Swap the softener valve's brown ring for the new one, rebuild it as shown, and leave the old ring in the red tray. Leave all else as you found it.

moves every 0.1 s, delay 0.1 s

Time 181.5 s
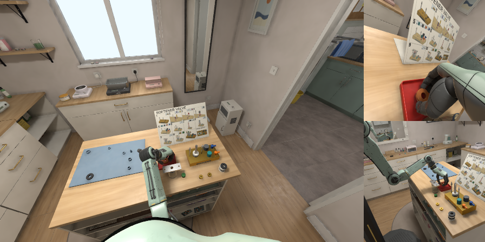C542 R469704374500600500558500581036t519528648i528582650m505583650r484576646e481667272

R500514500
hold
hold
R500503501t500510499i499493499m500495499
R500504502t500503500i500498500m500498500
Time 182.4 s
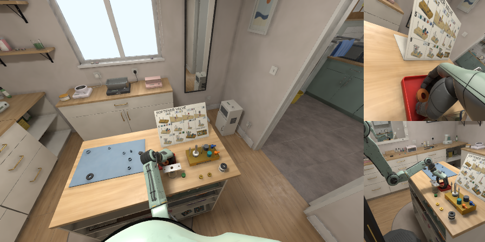C542 R469708373500600500559500581039t519526648i527584650m505584650r484577646e482667270

R499495501t500497501i500503500m500503500r500504500
R499492501t501494501i500506500m500506500r500507500
R499488502t501497500r500510500
R499486502r500510500
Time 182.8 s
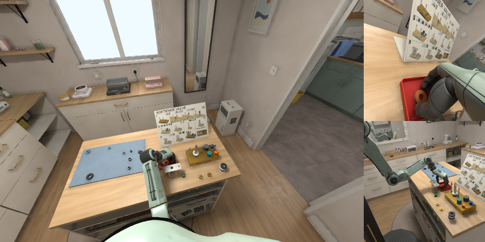C542 R469705373500600500559500581048t519522649i527589650m505589650r484583646e482667271

R499491502r500506500
Rm500500499
hold
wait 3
R499503502
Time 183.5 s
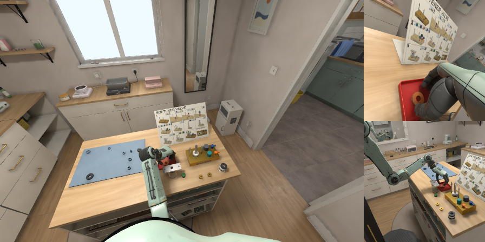C542 R469701373500600500559500581049t520522648i527590650m505591649r484591646e481667272

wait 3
Rt500496501i499505501m500495498r500499499
Rt500486502i497517502m501477485r500484492
Rt499475501i494527500m502468466r501464473
Rt500472498i494527496m502471449r502462451
Rt500480497m502486464r505479448
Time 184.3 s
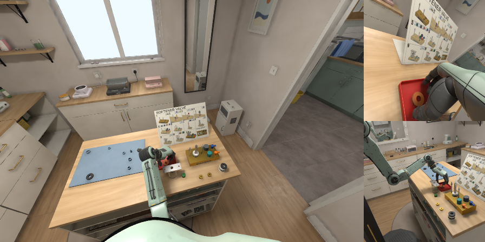C542 R469701373500600500559500581062t519507650i524609652m506566631r482569634e481667272

Ri498506498r501495466
Rm500499493r500499489
Rm500500494r500500496
hold
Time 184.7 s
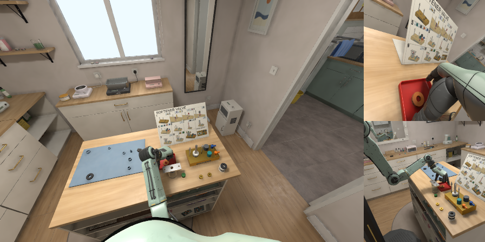C542 R469701373500600500559500581082t519487647i520624649m508552594r487548582e481667272

R499502502t500506501i500498500
R494496501500497500500t500510501i500495501
R486489499500494500500t500512501i500492501
R472488496500489500500t500511500i500491501
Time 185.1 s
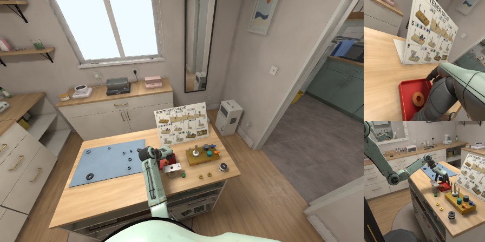C542 R468700373500600500557500582075t519493648i520622649m508552590r487548580e481667272

R459491494499484500500t500510500i500490500
R452495492499482500500t500510500i500490500
R451497492500482500500t500509497i499490500
R451499493500482501500t501510490i500490495
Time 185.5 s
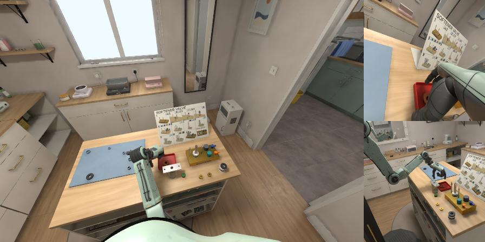C542 R452695370500600500538500592055t519507649i520609650m508552590r487548580e478667271

R450500493500481501500t501510485i500490489
R450501492499481501500t500502494i500495491
R450501493500482501500t500502495i501496492
R449502493500482501500t500502496i501498495
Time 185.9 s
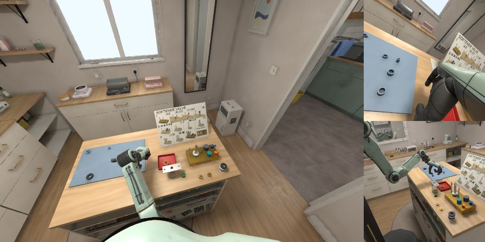C542 R431694365501600500510500599036t520519636i520595640m508552590r487548580e474666271

R450504492499482501500t498502497i501498496
R450504493500482501500t500500498
R450504493500482501500
R450504493500481501500
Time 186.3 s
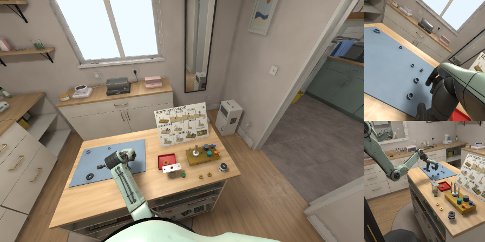C542 R409694361501600500483500599033t519520633i521593635m508552590r487548580e468664273

R449505493500481501500
R449506493500482501500
R450506493500482501500
R450507493500482501500
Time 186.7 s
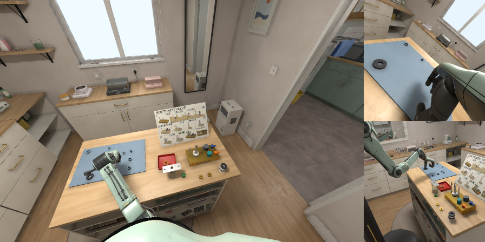C542 R387695356501600500456500590033t521520632i521592635m508552590r487548580e461661276

R449508493500482501500
R449509493500481501500
R449510493499481501500
R451513494499482501500
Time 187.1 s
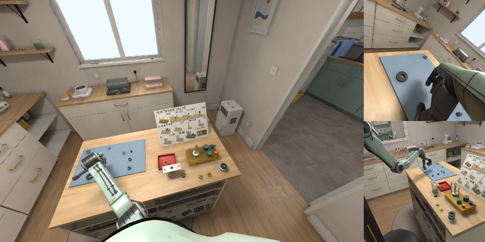C542 R366697352501600500432500574033t521520632i521593635m508552590r487548580e451655281

R453515495500483501500
R464516498500487501500
R476516500500491502500
R488512501500495502500
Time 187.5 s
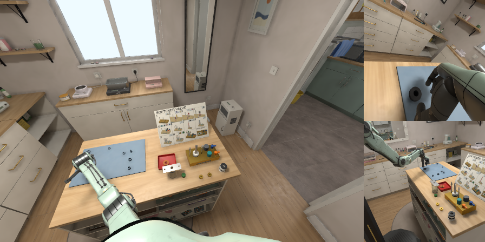C542 R348702348501600500416501555033t521520632i521593635m508552590r487548580e439646287

hold
hold
hold
hold
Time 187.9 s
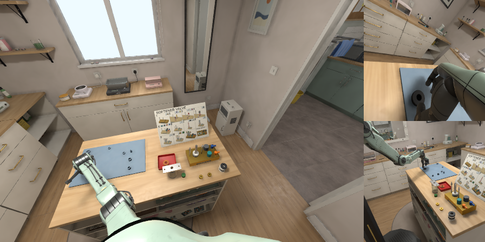C542 R345704348500600500414500551033t521520632i521593635m508552590r487548580e438645288

hold
hold
R498512503
R498520503
R498522503
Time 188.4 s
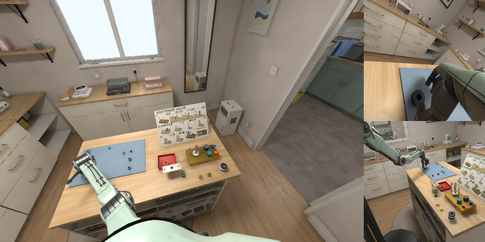C542 R345706348500600500414500551033t521520632i521593635m508552590r487548580e438645288

R497518504
R497512503
hold
hold
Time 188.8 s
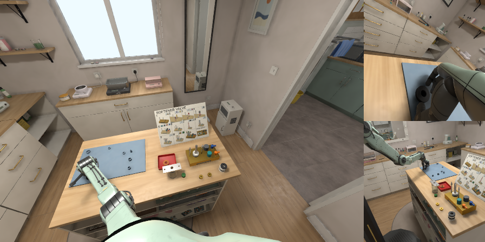C542 R346712348500600500414500551033t521520632i521592634m508552590r487548580e438644288

R496506503t501504496i501496496
R496508503t501507496i501493496
R496508503t501510497i501491497
R496506503t500500501i500499499
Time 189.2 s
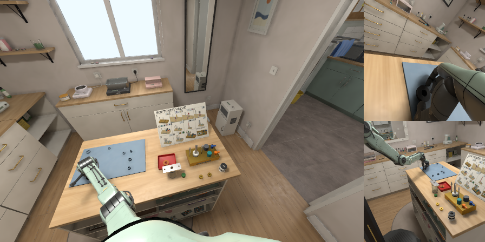C542 R346713348500600500414500551027t521524629i522588631m508552590r487548580e438644288

R497505503t500500499i500499499m500500498r500500498
R498503503t501503498i501497498m500500496r500500496
R500493504
R506482504t501505499i501495499m500500496r500500496
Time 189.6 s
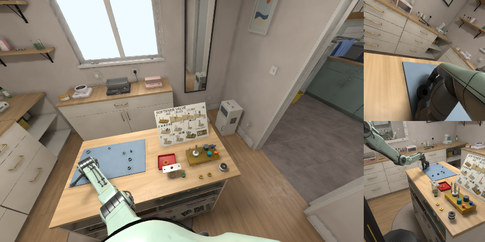C542 R346713348500600500414500551023t522527628i522585630m508552587r487548578e438645288

R521475506i500494499m500500496r500500497
R535473509t500505499m500500496r500500497
R544476511m501500496r500501497
R547480512t500506499m501500496r500501497
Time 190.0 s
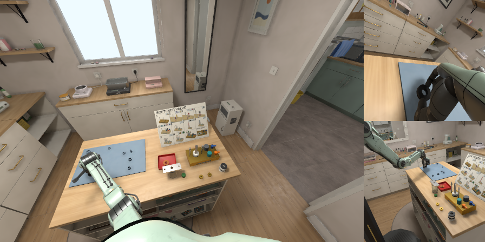C542 R356701350499600501414499551022t522527628i523584630m508552582r487548574e446651286

R549484513m500500496r500501497
R549486512
R550487512i501494499m500501498r500501497
R551488513
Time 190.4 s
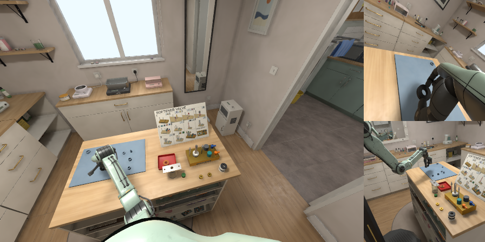C542 R377692354499600501414499551022t522528629i523585630m508552577r487550570e459657283

R552489513
R551489513m500501499r500501499
R551490513
R552491512
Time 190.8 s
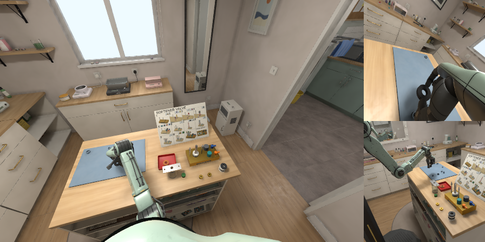C542 R400686359499600501414499551022t522528629i523584630m508554576r487551567e469661283

R552492512
R552492513
R552493513
R552493513
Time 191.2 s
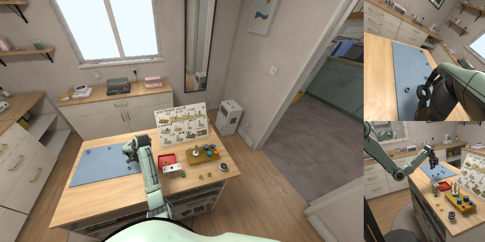C542 R424681364499600500414499551022t522528629i523584630m508554576r487551567e477662283

R552493513
R553494513
R554495513
R553494514
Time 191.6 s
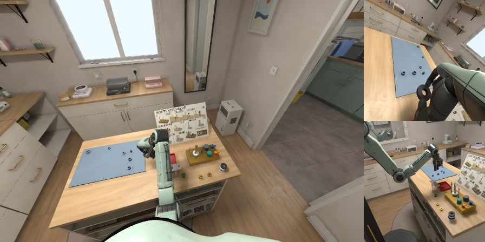C542 R447677369499600500414499551022t522528629i523584630m508554576r487551567e485662286

R553494514
R553495513
R553497513
R553496513
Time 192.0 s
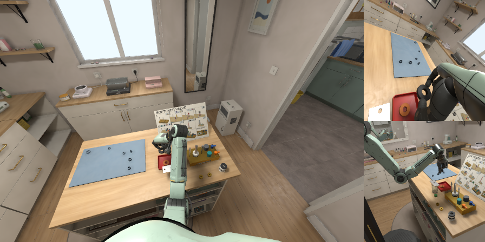C542 R471674374499600500414499551022t522528629i523584630m508554576r487551567e493660291

R553497513
R553497513
R554498513
R554500513
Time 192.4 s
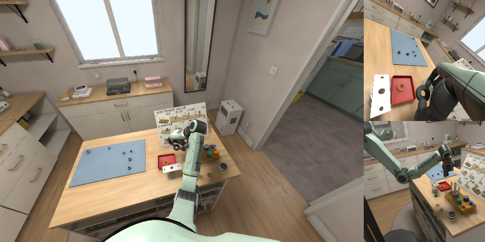C542 R494672379499600500414499551022t522528629i523584630m508554576r487551567e503656297

R553502512
R549503512
R537507510
R524510507
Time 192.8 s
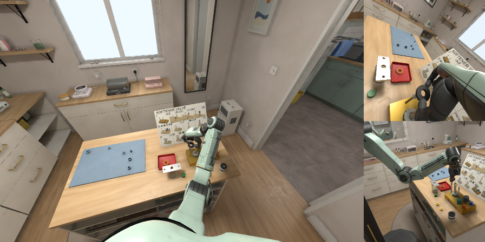C542 R517672384499600500414499551022t522528629i523584630m508554576r487551567e514649303

R511507504
R503503502
hold
hold
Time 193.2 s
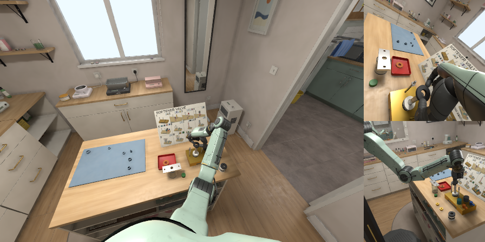C542 R524674385499600500414500551022t522528629i523584630m508554576r487551567e517647305

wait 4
R500501502
hold
R500501503
hold
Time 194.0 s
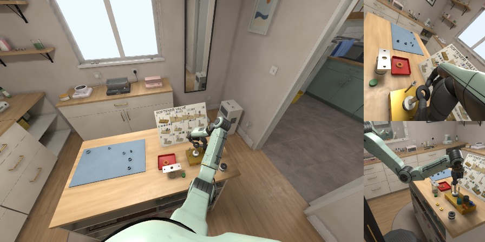C542 R524674385500600500414500551022t522528629i523584630m508554576r487551567e517648304

R500501502i501494498
hold
R500502502500501499500
R500502503497504496500
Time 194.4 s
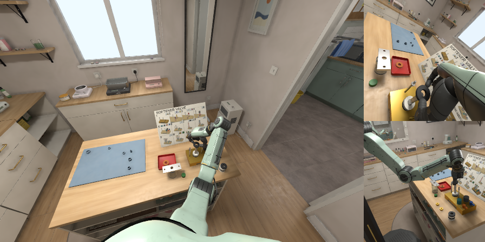C542 R524674385500600500414500551022t522528629i523584630m508554576r487551567e517647305

R500503504495507493500
R500506504497505494500
R499510502
R500514501
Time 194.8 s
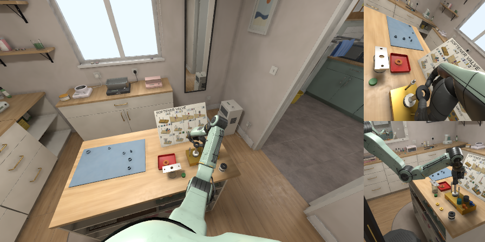C542 R525675386507600495418509557022t522528629i523583630m508554576r487551567e515648305

R501518502
R501525502
R500532502
R499535502
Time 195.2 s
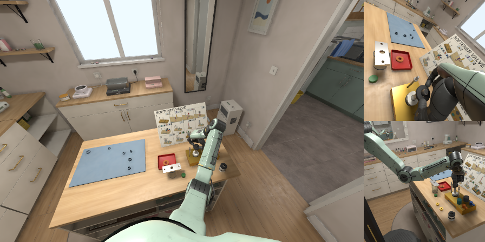C542 R525683386508600495418509557022t522528629i523583630m508554576r487551567e514649304

R500532502
R500524502
R500517501
R500509501
